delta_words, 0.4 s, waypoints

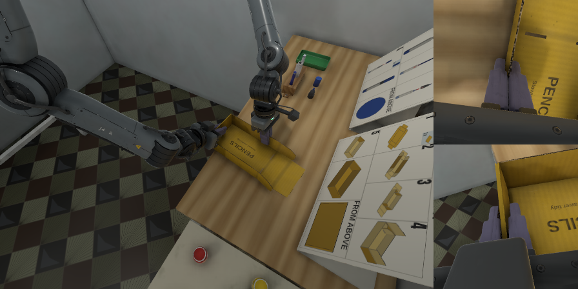R -7 616 461, 56 53 64, 77 -3 -64, 13. L 153 617 411, 16 97 -18, -64 -4 -77, 5. Base. Camera 1445, -3 84 54, 100 4 0

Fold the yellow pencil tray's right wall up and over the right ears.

R left 2 down 2 away 1 tipleft 3 close 3 L left 1 tipaway 0 close 5 B500500500
